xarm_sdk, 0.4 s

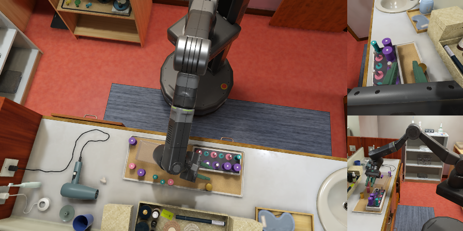R 502 513 116, -41 70 -58, 86 51 0, 34. Camera 621 437 1073, -18 -21 -96, -74 67 0
arm.set_servo_cartesian([502.5, 512.6, 116.1, 179.6, -54.5, 121.0])
arm.set_gripper_position(264)

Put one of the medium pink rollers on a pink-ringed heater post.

arm.set_servo_cartesian([555.3, 490.0, 83.6, 180.2, -52.3, 125.8])
